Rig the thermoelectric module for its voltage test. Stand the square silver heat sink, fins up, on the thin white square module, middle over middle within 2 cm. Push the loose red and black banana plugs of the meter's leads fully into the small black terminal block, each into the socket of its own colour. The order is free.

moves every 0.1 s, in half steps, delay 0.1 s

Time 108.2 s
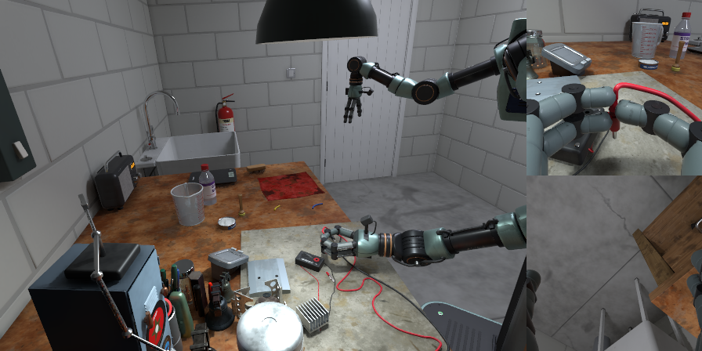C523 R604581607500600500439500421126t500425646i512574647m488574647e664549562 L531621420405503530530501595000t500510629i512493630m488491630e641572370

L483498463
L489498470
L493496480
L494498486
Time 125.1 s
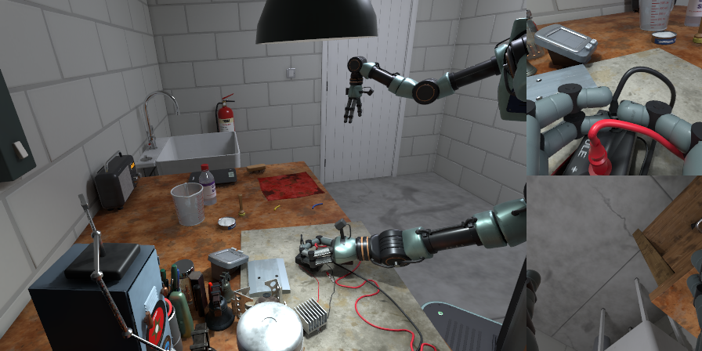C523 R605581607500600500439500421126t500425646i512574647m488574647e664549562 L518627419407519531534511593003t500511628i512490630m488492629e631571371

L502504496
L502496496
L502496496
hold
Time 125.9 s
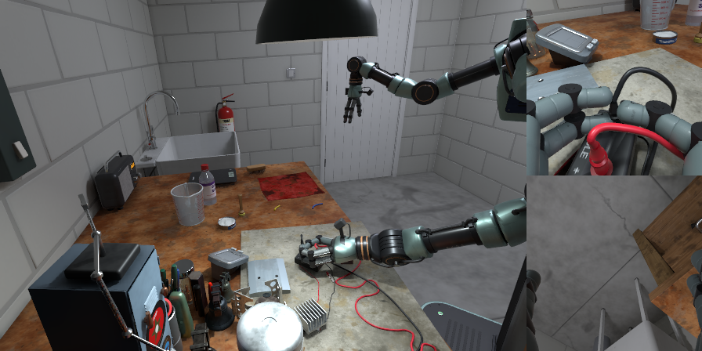C523 R604581607500600500439500421126t500425646i512574647m488574647e664549562 L518627418407520531534511593002t500511628i512490630m488492630e631570370

L502496500
hold
hold
hold
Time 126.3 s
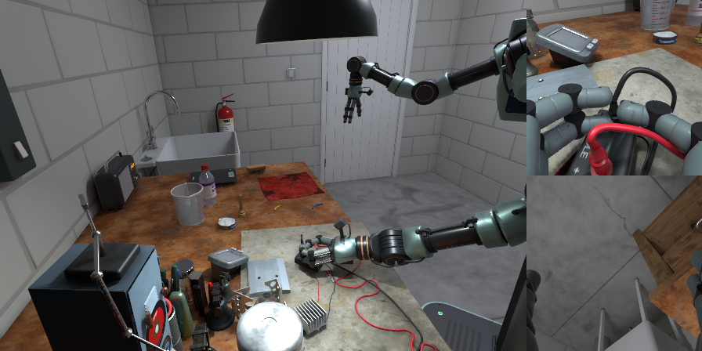C523 R604581607500600500439500421126t500425646i512574647m488574647e664549561 L518627418407520531534511594002t500511629i512490630m488492630e631570370

hold
L504496500
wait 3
Lt500488492i500511494m500510494
Lt500495496i500504497m500503497
Lt500503500i500497500m500495500
Lt500506501i500494501m500492501
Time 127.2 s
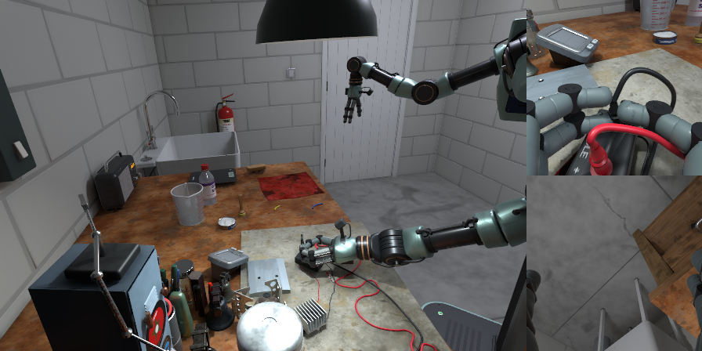C523 R604581607500600500439500421126t500425646i512574647m488574647e664549561 L518627418407520531534511594004t500511629i512490630m488491630e631570370

Lt500506501i500494501m500492501
Lt500505501i500495500
Lt500502500i500498500m500498500
L502496500
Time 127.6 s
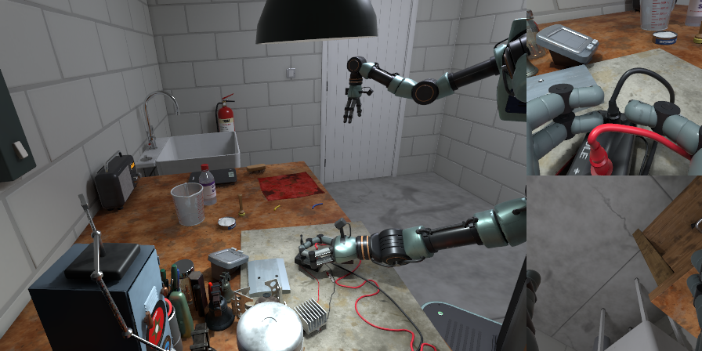C523 R604581607500600500439500421126t500425646i512574647m488574647e664549561 L518627418407520531534511594017t500517630i512484631m488484631e631570370

Lt500499500
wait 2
L508496498
L514492496
L514486496
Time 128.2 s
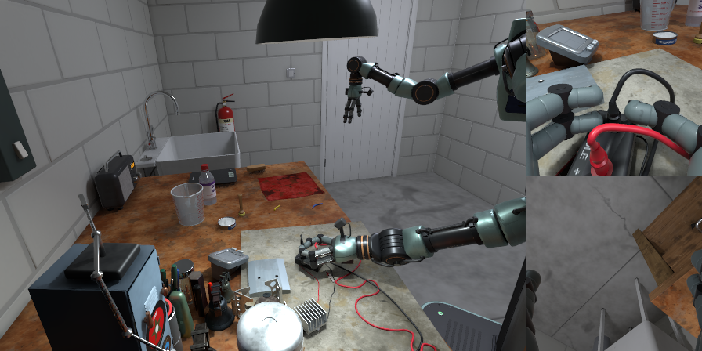C523 R604581607500600500439500421126t500425646i512574647m488574647e664549561 L518627418407520531534511594016t500517630i512483631m488484630e631569369

L510480496
L506464498
L504448500
L504426500
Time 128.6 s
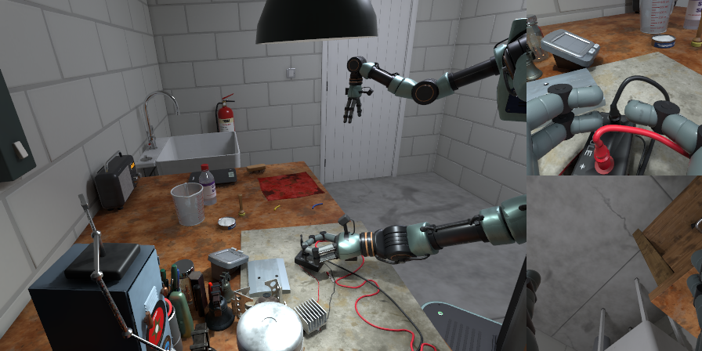C523 R604581607500600500439500421126t500425646i512574647m488574647e664549561 L520623417407520531534511594016t500517630i512483631m488484630e631565365

L508412498502500502500
L518408493510500506500
L528414491520500511500
L530430491522500513500
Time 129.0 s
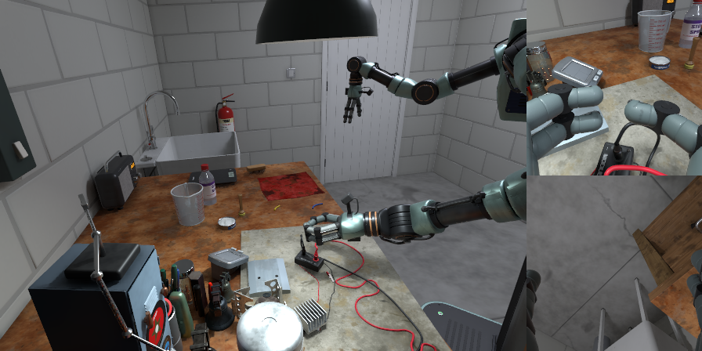C523 R604581607500600500439500421126t500425646i512574647m488574647e664549561 L521606416407518532534509594016t500517630i512484631m488484630e621545355

L526448493518500511500
L516468495
hold
L502492498502498502500
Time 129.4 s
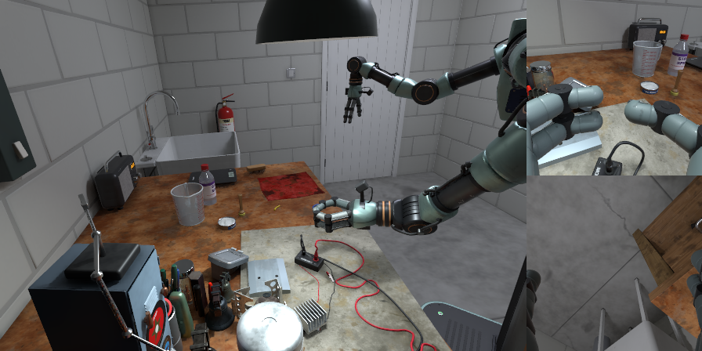C523 R604581607500600500439500421126t500425646i512574647m488574647e664549562 L526596415406509534534500594016t500517630i512484631m488484630e607526356

hold
hold
hold
hold
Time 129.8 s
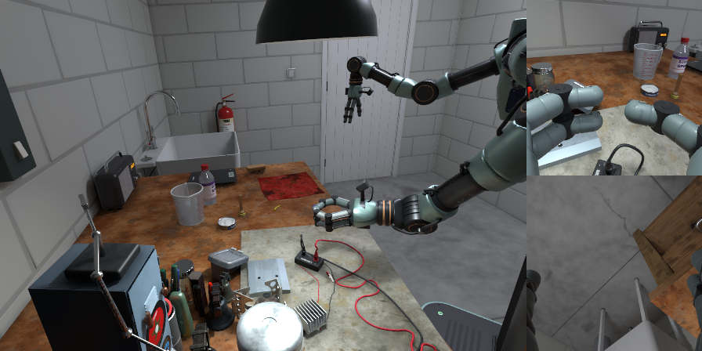C523 R604580607500600500439500421126t500425646i512574647m488574647e664549561 L526595415406508533533499594016t500517630i512484631m488484630e607527356

hold
hold
hold
hold
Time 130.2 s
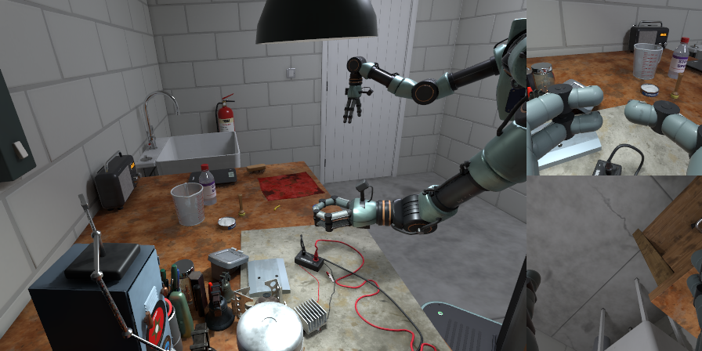C523 R604581607500600500439500421126t500425646i512574647m488574647e664549562 L526595415406508533533500594016t500517630i512484631m488484630e607527356

hold
hold
hold
hold
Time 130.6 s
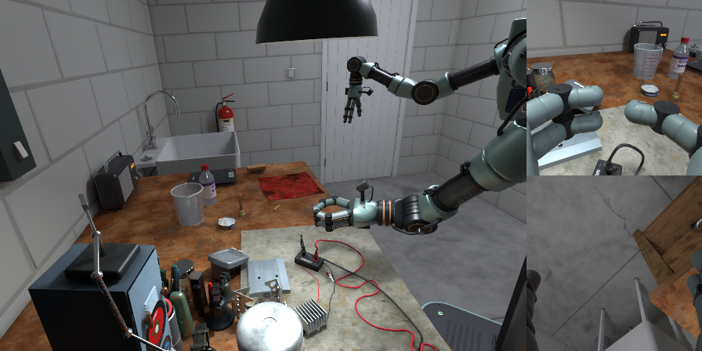C523 R604581607500600500439500421126t500425646i512574647m488574647e664549561 L526595415406508533533500594016t500517630i512484631m488484630e607527356

L504496500
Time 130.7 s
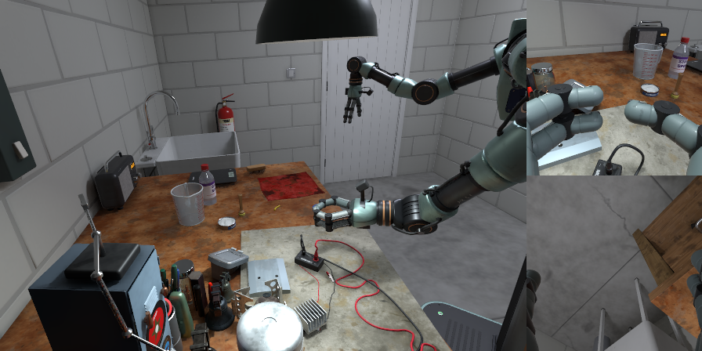C523 R604581607500600500439500421126t500425646i512574647m488574647e664549561 L526595415406508533533500594016t500517630i512484631m488484630e607527356

done
